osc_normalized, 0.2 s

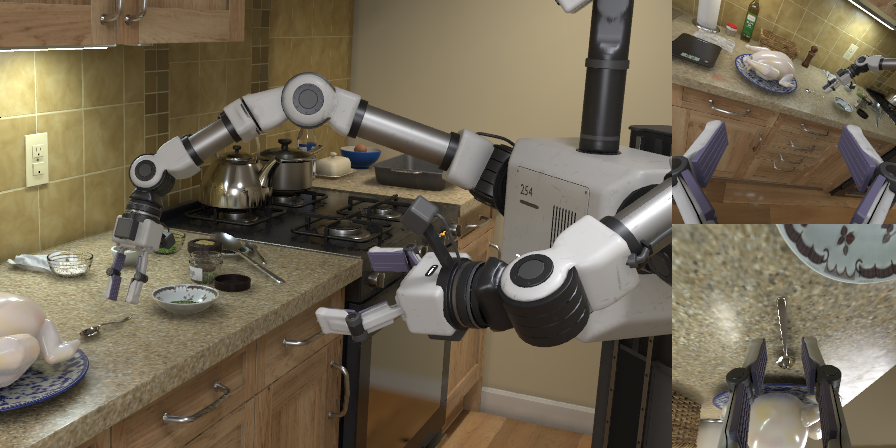R 733 -397 53, 29 31 -91, -72 70 0, 32. L 612 355 274, 54 -82 -16, -73 -56 39, 96. Camera 966 1229 554, -35 -91 -22, -93 35 4

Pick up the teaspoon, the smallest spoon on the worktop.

[0.030, 0.040, -0.097, -0.001, 0.001, 0.014, 0.33, 0.000, 0.000, 0.000, 0.000, 0.000, 0.000, -1.00]
